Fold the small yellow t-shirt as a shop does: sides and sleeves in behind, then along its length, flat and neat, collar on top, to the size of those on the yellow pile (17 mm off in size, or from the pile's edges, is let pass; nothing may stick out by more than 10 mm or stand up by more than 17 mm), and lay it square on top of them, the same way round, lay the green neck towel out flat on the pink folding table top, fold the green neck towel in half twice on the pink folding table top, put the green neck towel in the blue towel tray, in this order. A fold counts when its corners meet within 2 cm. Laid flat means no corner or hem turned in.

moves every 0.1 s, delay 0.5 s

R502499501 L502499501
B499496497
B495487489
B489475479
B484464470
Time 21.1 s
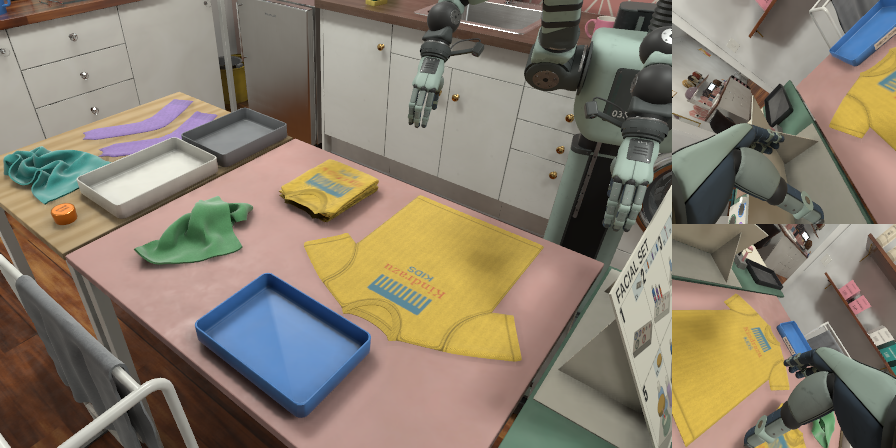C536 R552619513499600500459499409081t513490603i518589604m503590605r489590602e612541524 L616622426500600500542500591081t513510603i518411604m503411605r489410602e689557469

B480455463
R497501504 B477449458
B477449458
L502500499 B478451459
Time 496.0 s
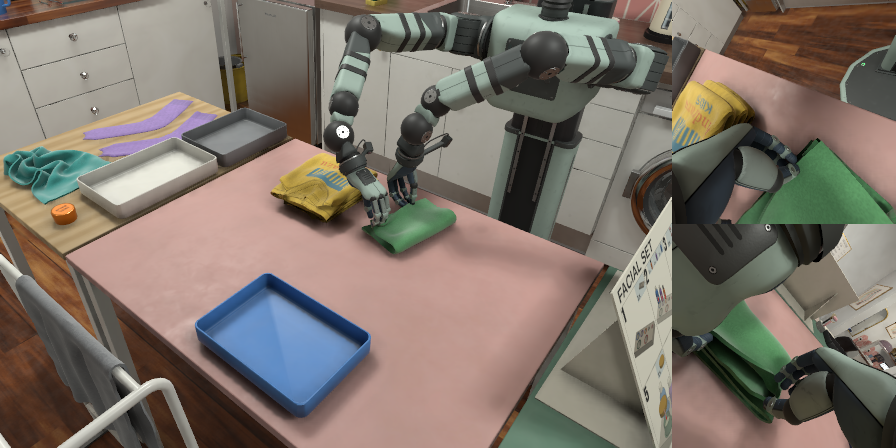C536 R524672491508599491562488422024t512521604i518558605m504557605r489558602e520593574 L546676512527590466556456429001t514465603i518453605m503452605r489457602e604584504

hold
L501499501
L501499501501500501500
R501498501 L500499502t500495498i499504498r500499500
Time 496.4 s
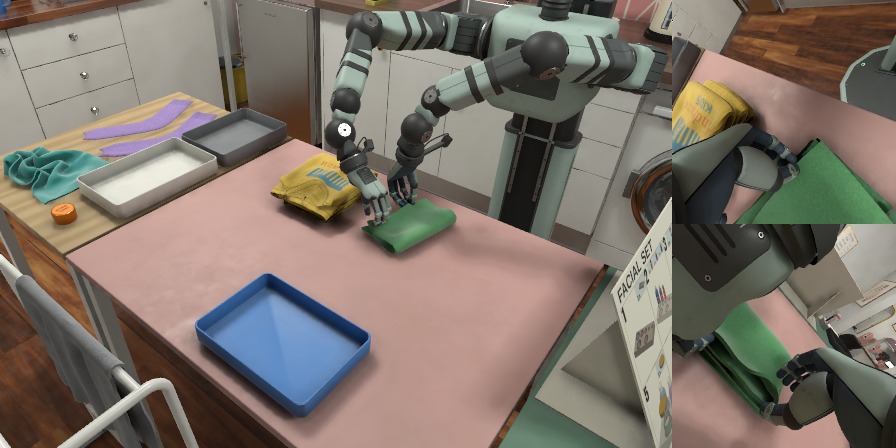C536 R524672492505600493562491422037t512515604i518564605m503564605r489565602e520592574 L546676512527590466556456429001t514465603i518453605m503452605r489457602e604584504

L500499502501500501500t499501500i499500499m501500500r500495500
R502498500 L500498502502500502500t499507501i500496500m500497500r500492500
R502497500 L501498502503500502500m500497501
R502496500 L501498502503500503500t499510501i500493501m500494501r500493500
R501496501 L500498502503500503500t500504501i500497501m500498501r500497500
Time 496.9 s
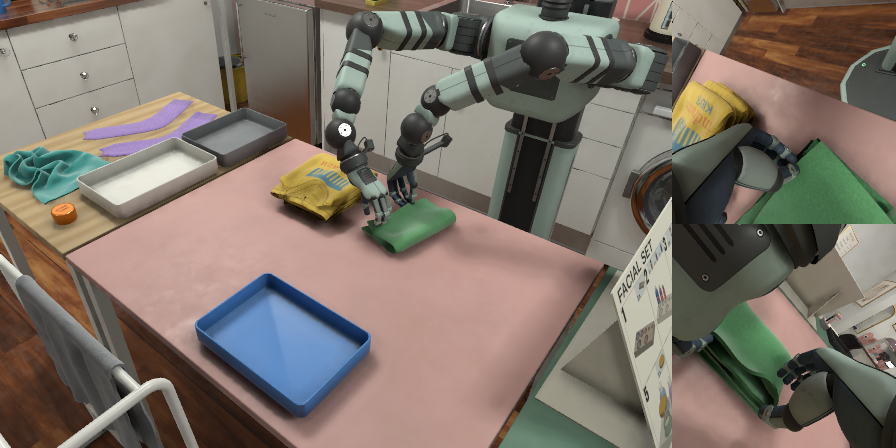C536 R524672492505600493562491422040t512513604i518565605m503565605r489566602e520591574 L546676512527590466556457429001t514465603i518453605m503452605r489457602e604584504

R501496501 L500498502503500503500t500505500i500496500m500496500r500495500
R501496500 L500497502504500503500t500501500i500499500m500499500r500498500
R501495500 L500496502505499504500t500504500i500496500m500495500r500495500
R501493500 L500495502506499505500t500501500i500499500m500499500r500499500
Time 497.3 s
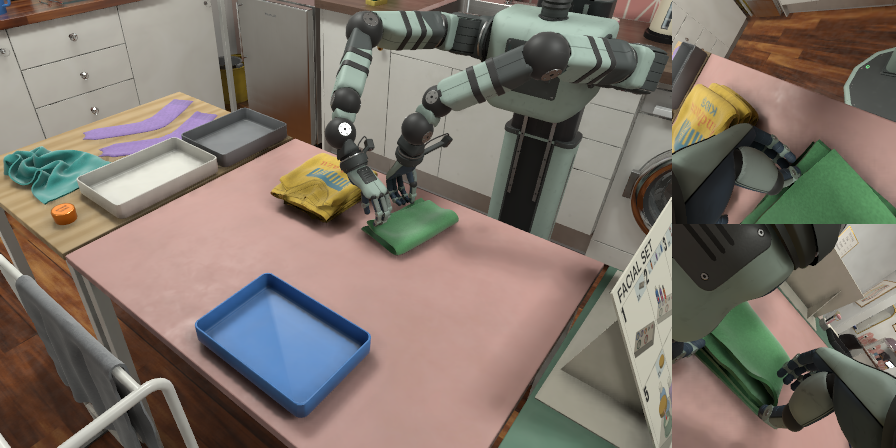C536 R524671492505600493562491422040t512513604i518565605m503565605r489566602e520591574 L545675513525592469557460428007t513470604i518450605m503450605r489450602e605584503

R502492500 L501494501507498505500t500504500i500496500m500496500r500496500
R502492500 L502492499507497505500t500501500i500499500m500499500r500499500
R502491500500501500500 L504488497507495506500t500505500i500496500m500496500r500496500e515501478
R502490499500502500500 L507485495506493507500t500501500i500499500m500499500r500499500e519499475
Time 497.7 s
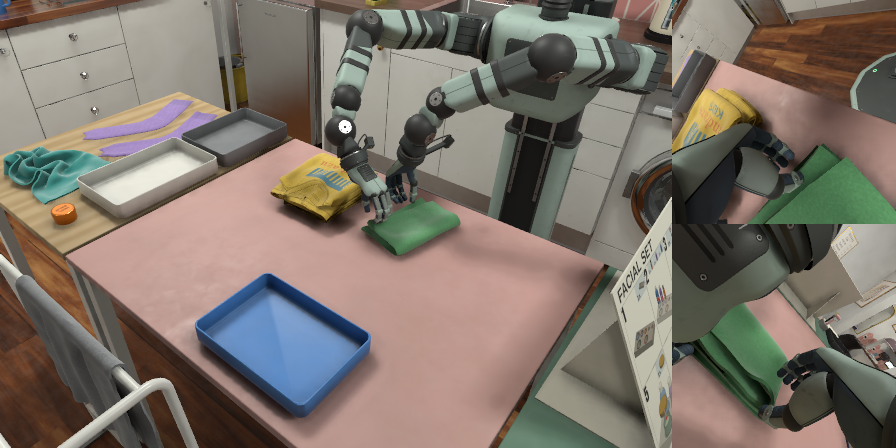C536 R524670492505600493562491422040t512513604i518565605m503565605r489566602e520590574 L545674514520595474559467426018t512476604i518446605m503446605r489445602e607583498

R503490498500502500500 L509484493506492506500t500504500i500496500m500496500r500496500
R503491498500502500500 L509484492506492506500t500501500i500499500m500499500r500499500
R502492498500502500500 L509486492504492505500t500505500i500496500m500496500r500496500
R502492498 L509487492503492503500t500501500i500499500m500499500r500499500
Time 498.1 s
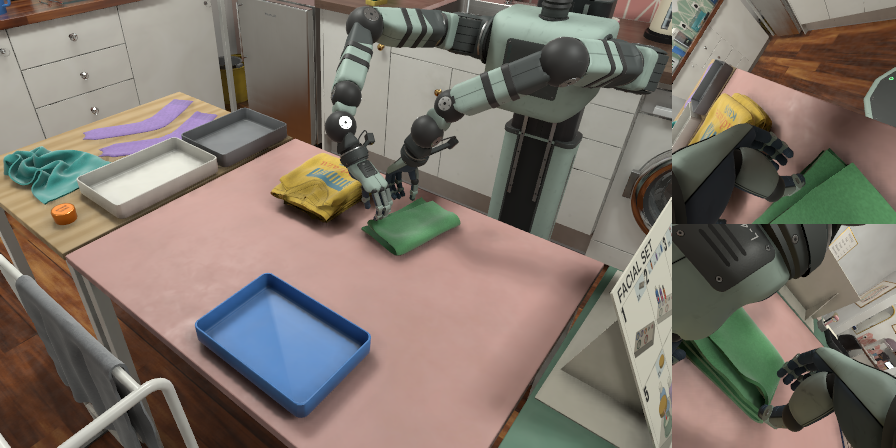C536 R524667492505600493562491422040t512513604i518565605m503565605r489566602e520588575 L544672515513598485564480426024t512479604i518442605m503442606r489442602e613583490

R502492499500501500500 L509488492503492503500t500504500i500496500m500496500r500496500
R502492499500502500500 L510489491502492503500t500501500i500499500m500499500r500499500
R503493499 L511490491501492502500t500503500i500497500m500497500r500497500
R503493498500501500500 L511491491501493502500t501501500i500499500m500499500r500499500
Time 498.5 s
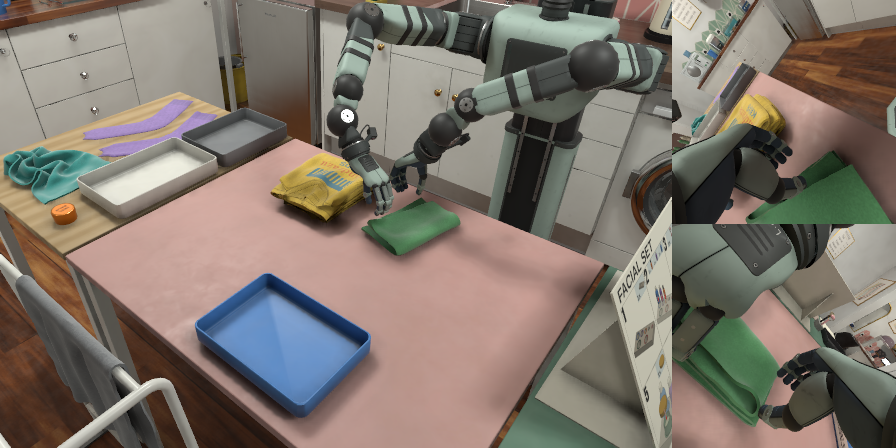C536 R524663491505600493559491420040t512513604i518565605m503565605r489566602e520586576 L547665512505600495574493433029t512482604i518440605m503439606r489439602e622581480

R502494498 L510492491501494501500t501502500i500498500m500498500r500498500
R501495499500501500500 L509493492501494501500
R501496500 L506496496
L503498499500499500500t500501500
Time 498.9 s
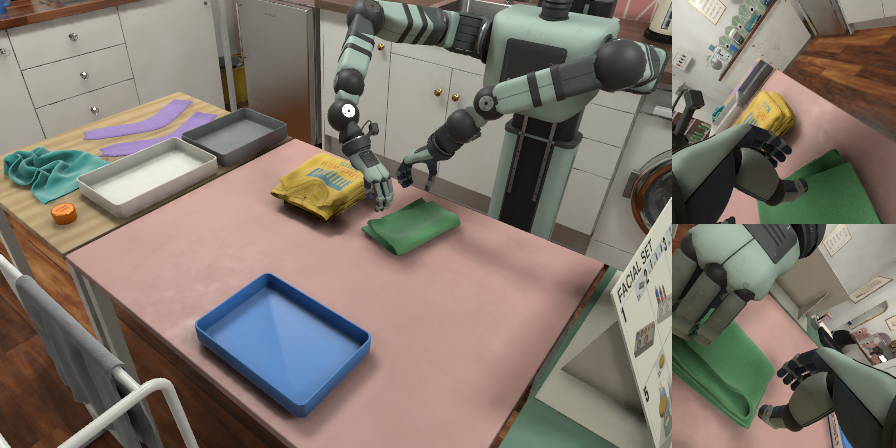C536 R524660490505600493557491419040t512513604i518565605m503565605r489566602e520585576 L550661509502600498581498441035t512484604i518437605m503436606r489436602e628579476

L501499500
hold
R501500501t500501500 L501500501i500501500m500501500r500501500
R503503502 L500503505499504499500
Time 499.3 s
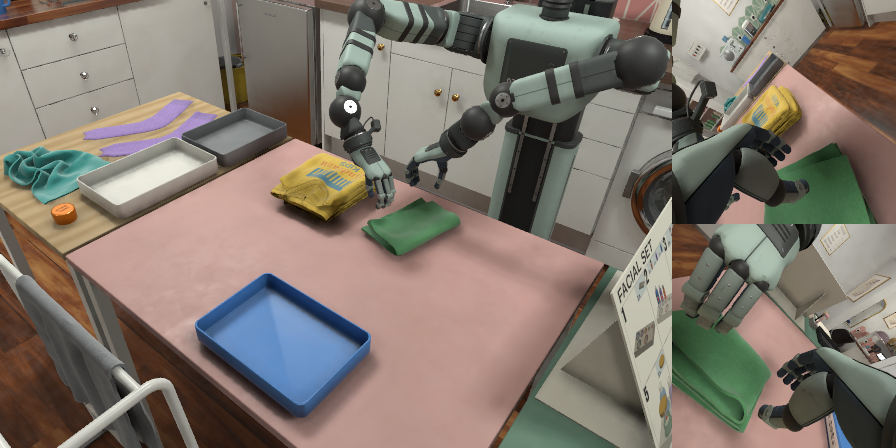C536 R525657489505600493556491418040t512513604i518565605m503565605r489566602e521583576 L554657504500600500587501450039t513486604i518435605m503434606r489434602e635577472

R504506503501499501500t500502500i500499500m500499500r500499500 L500507509499508499500t500499500m500502500r500502500
R504508503501498501500t500504500i500498500 L499510512499510499500t500495500i500502500
R505509503t500501500i500499500r500498500 L499511512499511499500t500499500
R505511504500499501500t500502500 L499512513499511499500t500498500m500502500
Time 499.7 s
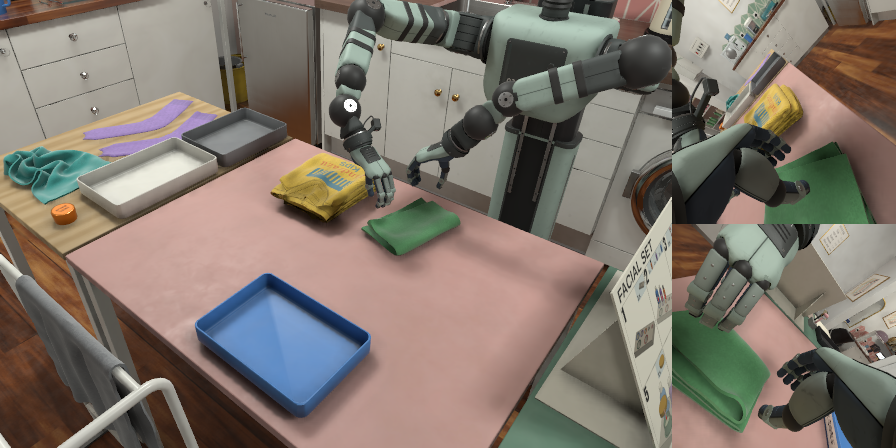C536 R525657489505600493556491418040t512513604i518565605m503565605r489566602e521583576 L555657504500600500587500451040t513487604i518435605m503434606r489434602e635576473

R505512504500498501500t501506499i500497500m500498500r500498500 L499513512499510498500t500501500m500501500r500501500
R505513503t501500500i500500501m500500501e499510497 L501514511499510498500t500499500
R505514503501498500500t500504500i500498500m500499500e499512496 L501515509498509499500
R504515503t500497501i500501500m500499500 L502515506498507499500
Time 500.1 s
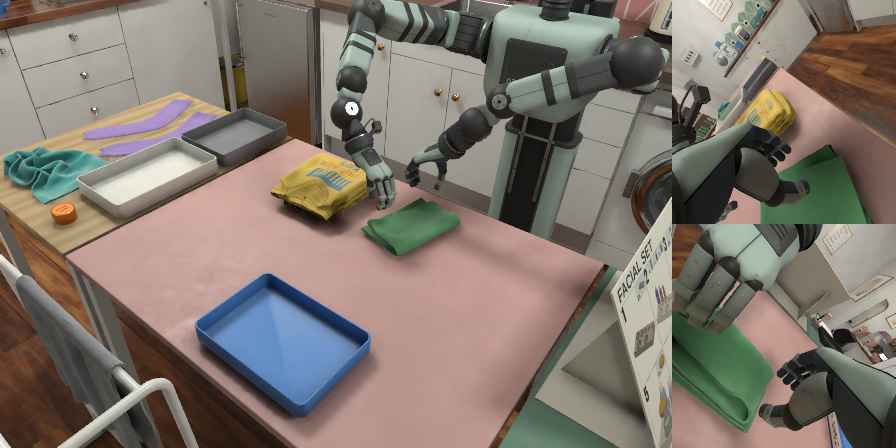C536 R526660490505600494557492418037t512515604i518564605m503565605r489565602e521584576 L554660508501600499582498442037t513486604i518436605m503436606r489435602e631578474

R504515502500499500500i500499500 L503515504499506498500
R504514502 L503515503499505499500
R503514502500499500500 L503514502498503499500
R503513502 L503512501498502499500
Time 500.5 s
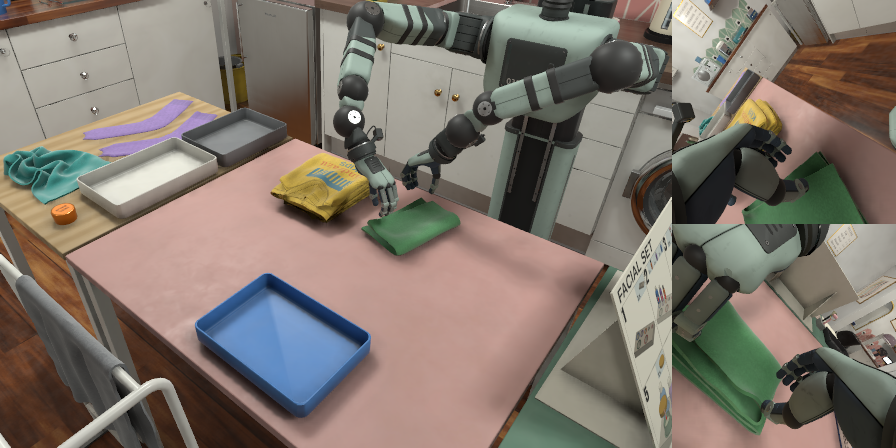C536 R527665491504600494559493420032t513519604i518563605m503564605r489563602e520587575 L553666513504600497571495430035t513485604i518437605m503437606r489436602e625581478

R503511501500499500500 L502509501e496510501
R502506501 L502505500499501500500
hold
Ri500501500 L502500500500500500500
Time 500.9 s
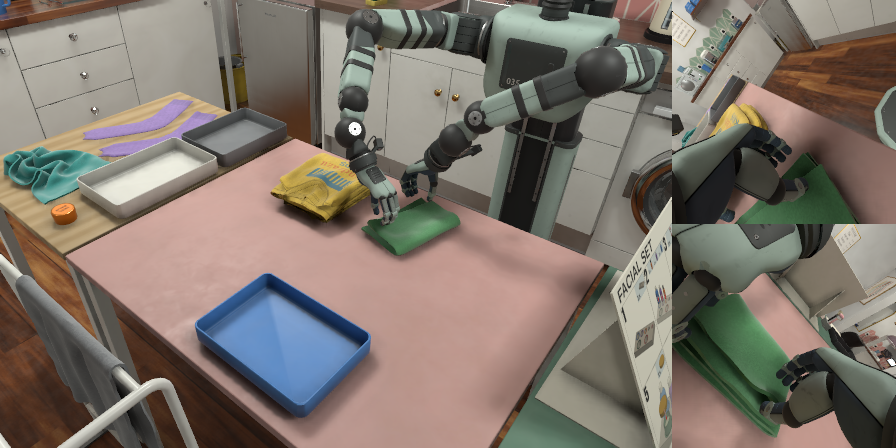C536 R528673492504600495561493421034t513516605i518562606m503563605r489563602e520592574 L554674515505600494563492423034t513484604i518437605m503437606r489436602e620585481

Lt499501500
hold
L501499500
Rt500502500i500499500r500497500 Lt500500501m500501500r500503500
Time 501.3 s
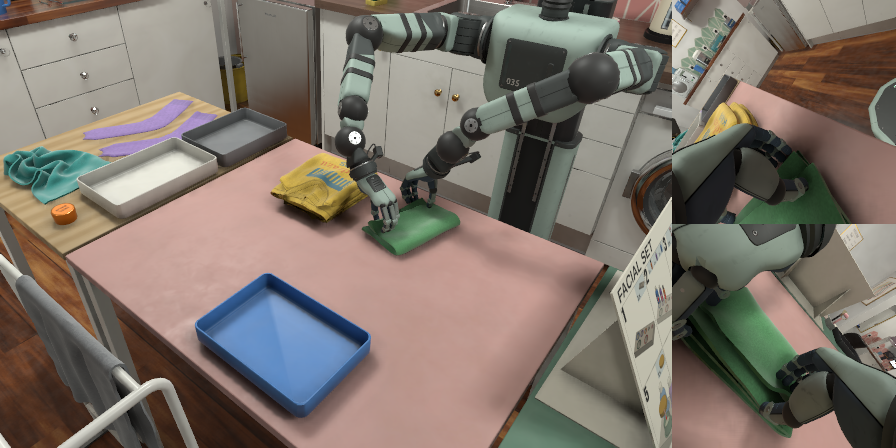C536 R529677493505600495562493422034t513516605i518562606m503563605r489563602e520594573 L554678515506599492562489422034t513484604i518437605m503437606r489436602e620586481

R502500499t500509498i500495499m500498499r500494500 L502499499t501495499i500503499m500502499r500507500
R503500498t501515497i500491498m500496499r500494500 L503500498t500499500i500501500m500502500r500501500
R503499498t501518496i500490498m500495499r500495500 L503500498t500497500i500504500m500504500r500502500
R503499498t501513496i500492498m500495499 L503500499t500495499i500502500m500502500r500502500
Rt500509497i500493499m500495499r500496500 L503500499t501488498i500506499m500503499r500504500
R502500499t500506498 L503500498t501483495i500509498m500505498r500505500
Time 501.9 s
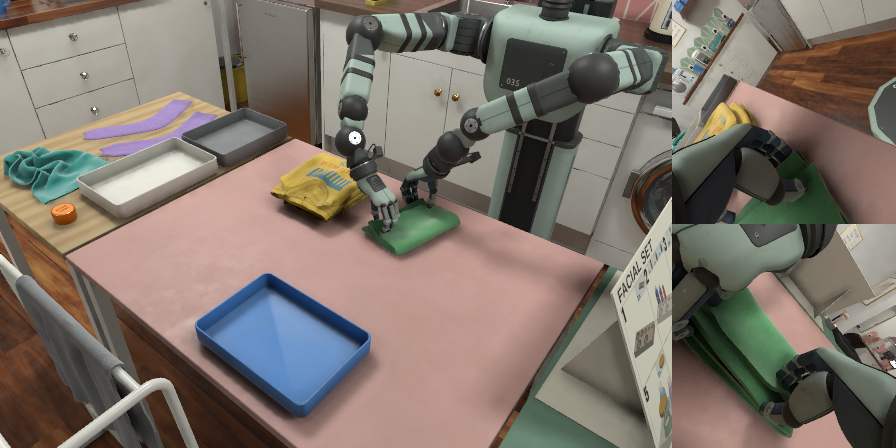C536 R529677493505600495562493422033t513517605i518562606m503563605r489562602e520594573 L554678515506599492562490422034t512484605i518437605m503438606r489438602e620587481

R502500498m500497500r500497500
R503499498t500507498i499494499m500497500r500497500 L503499498t501490497i500506499m500505499r500503500
R503499499m500497500 L503499498i500504499r500503500
R503499498t500508498i500494499m500497500r500497500 L503499498t501496499m500503500
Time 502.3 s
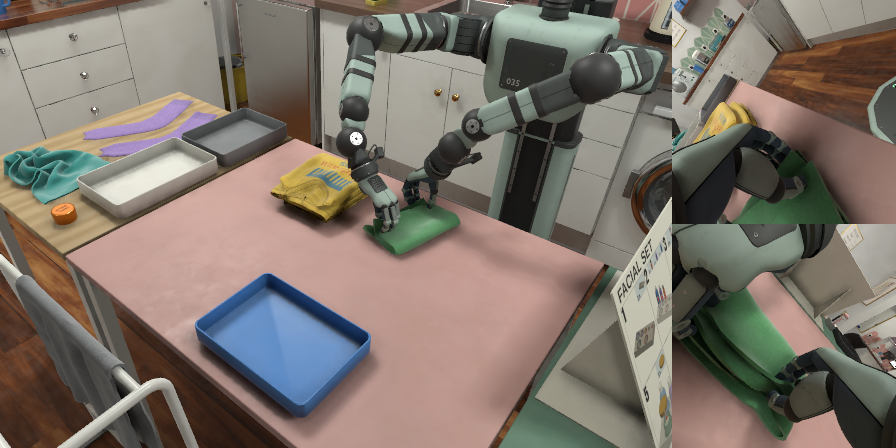C536 R530677492505600495562493422011t514532601i518554604m504557604r489556602e520594572 L555678514506599492562490422026t513479604i518441605m503441605r489441602e620586480

R503500498i500493498m500496500 L503499498t500496499i499504499m500503500r500503500
R503500498t501509497r500497499 L503500498t500495499
Rt501510497i500492498m500496499 L503500498i500505499m500503500r500502500
R502499499m500496499r500498500 Lt501494499i500505499r500502500
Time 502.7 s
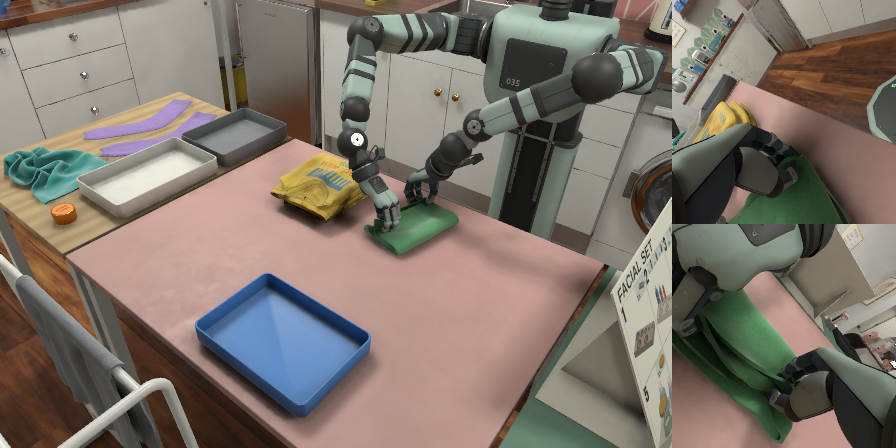C536 R530677491505600495562493422009t514532602i518552604m503555604r489553603e521594572 L556678513506599492562490422006t514466600i518448604m503445604r489445602e621586480

Rr500498500 Li500506499m500503499r500503500
Rt500511496i499491497m500496499r500498500 Lt501493498m501504499
Rm500496499r500498500 Li500507498r500503500
R502500500 Lt500492497m500504499
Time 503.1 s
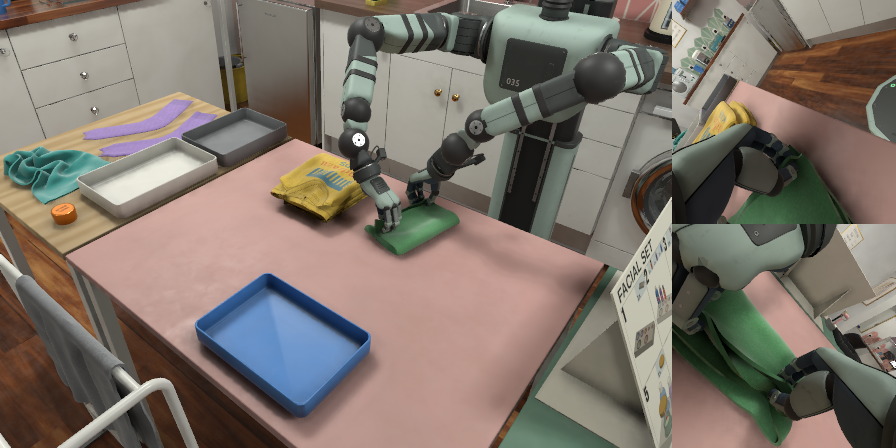C536 R531677490505600495562493422007t514532602i517551605m503553605r489550602e521594571 L556678512506599492562490422003t514464601i517449604m503448604r489449602e622586479

Rt501512496 L502499499i500507498
Rm500496498r500499500
Ri500491497 Li499508498m500504499r501501500
Rm501495498r500499500 Lt500491497r501502500
hold
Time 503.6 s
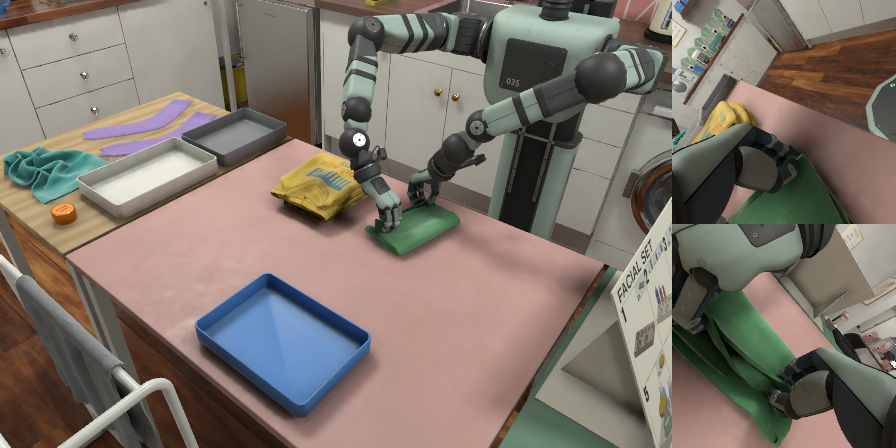C536 R531677490505600495562493422006t514532603i517551605m503552605r489548602e521594571 L557678512506599492562490422001t514464602i518450604m504450604r489452602e622586479

Lt501490496i500508497m501504499
Li500509497r500502500
hold
Lm500504498
hold
R502497499500500501500 L502497499501500501500
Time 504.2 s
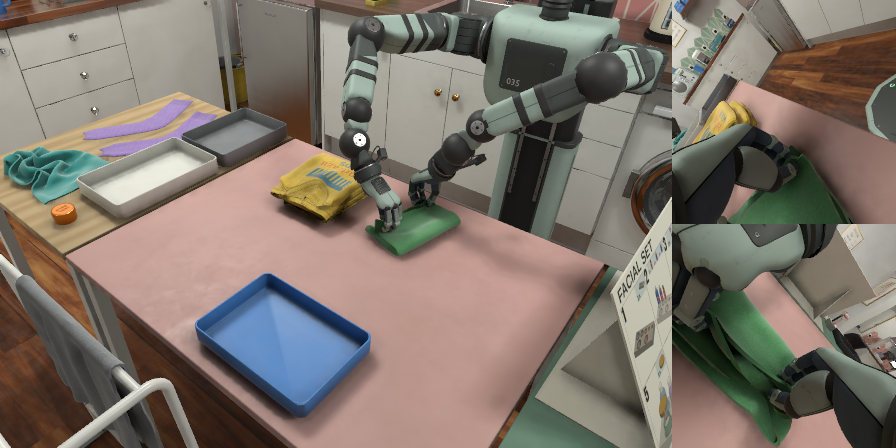C536 R531677490505600495562493422006t514533603i517551605m504551605r489547603e521594571 L557678512506599492562490422000t514464602i517450605m503451605r490454602e622586479

R502494498501500501500 L502494498502500501500
R503491498501500501500 L503492497502500502500
R504490498501500501500r500499500 L504491497503500503500
R504489497502500502500t500512495 L504491497503500503500
R505489496502500502500 L504491496504500503500
R505489496502500502500 L505491495504500503500
R505490495502500502500 L505491494504500503500
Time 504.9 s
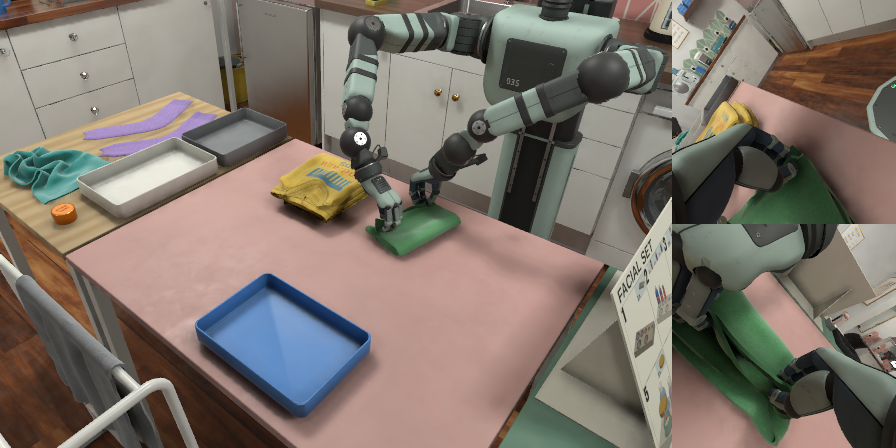C536 R531676490504600495562494422006t514533603i517551605m504551605r489547603e521593570 L557676511506600493562491422000t514464602i517450605m503452604r490455603e623585478

R505491495502500502500 L505491494504500503500
R505491495502500502500i500490497 L505493495504500503500
R505492496502500501500 L505494496504500503500
R505494497502500501500 L505495496503500503500
